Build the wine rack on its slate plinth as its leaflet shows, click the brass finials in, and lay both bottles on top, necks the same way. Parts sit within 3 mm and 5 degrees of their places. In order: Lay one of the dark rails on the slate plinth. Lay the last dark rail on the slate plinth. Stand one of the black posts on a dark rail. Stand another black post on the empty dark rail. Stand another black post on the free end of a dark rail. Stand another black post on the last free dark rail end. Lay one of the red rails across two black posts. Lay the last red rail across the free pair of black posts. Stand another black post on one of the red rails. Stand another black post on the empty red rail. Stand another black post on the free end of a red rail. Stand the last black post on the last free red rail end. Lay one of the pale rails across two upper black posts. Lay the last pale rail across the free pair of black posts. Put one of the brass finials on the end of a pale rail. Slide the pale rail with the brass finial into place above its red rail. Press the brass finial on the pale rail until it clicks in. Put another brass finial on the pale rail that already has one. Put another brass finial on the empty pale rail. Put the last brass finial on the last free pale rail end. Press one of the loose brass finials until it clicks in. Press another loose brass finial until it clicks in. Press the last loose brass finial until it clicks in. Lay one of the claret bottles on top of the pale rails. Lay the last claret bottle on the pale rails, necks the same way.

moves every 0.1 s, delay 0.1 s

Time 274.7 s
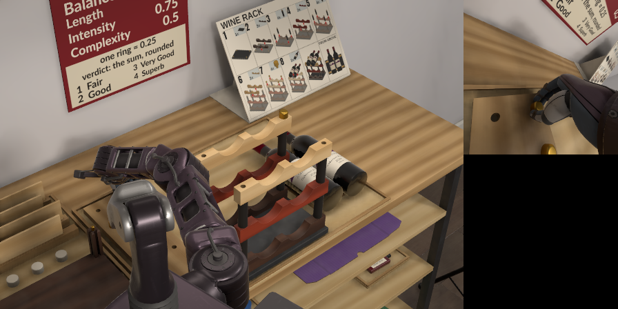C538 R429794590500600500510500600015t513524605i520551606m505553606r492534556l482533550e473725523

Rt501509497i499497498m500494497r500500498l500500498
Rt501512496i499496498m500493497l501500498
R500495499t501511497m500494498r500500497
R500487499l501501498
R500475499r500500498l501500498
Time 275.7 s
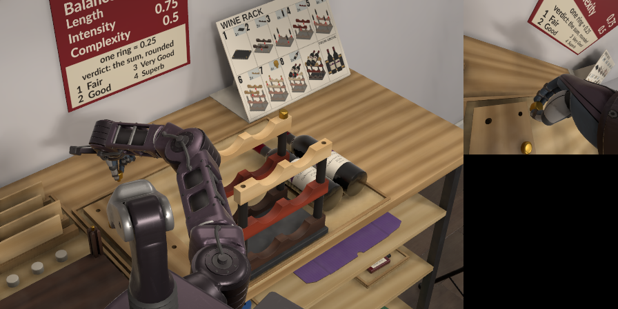C538 R429771588500600500503500600013t513525604i520550605m505552605r492533550l483533545e482711524

R495443475500484500500t501514496m500492497r500501498
R494447471500481500500i499494498l500501499e527474497
R494453470500479500500l500501499e523478497
R494457469499479499500
R494461470499479499500r499501499l500501499
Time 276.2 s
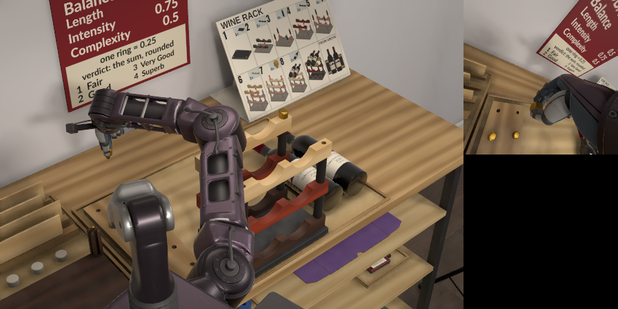C538 R426746575500600501472499596013t513526604i520550605m505552606r492534548l482534543e494699523

R494464470499479500500
R494466470500479500500
R494467469500479500500
R493467469500479500500r500501499
R494468470499480500500
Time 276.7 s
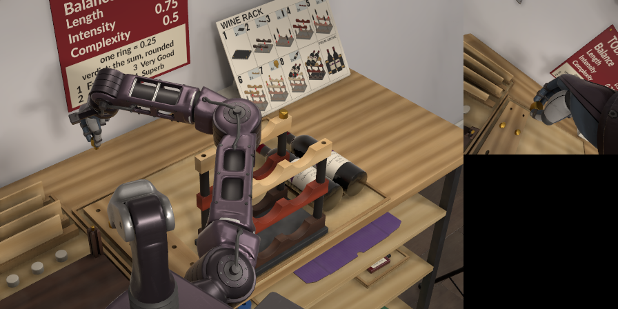C538 R423730561500600501441500581013t513526604i520550605m505552606r491535547l482535543e501695521

R494470472499481500500
R495474476500483500500
R496480481500487500500
R497486486500491500500
R498491491500495500500
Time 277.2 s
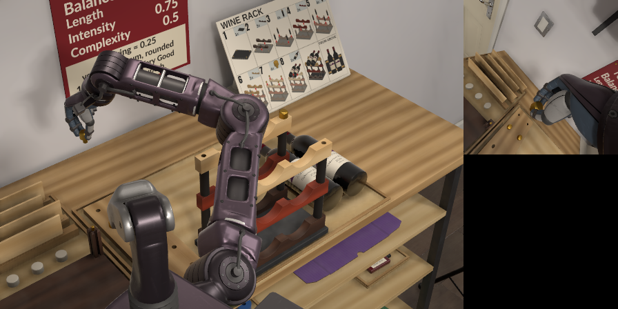C538 R421719551500600500422500563013t513526604i520550605m505552606r491536547l482535543e502692520

hold
hold
hold
B500500499
B500501492
B500504478
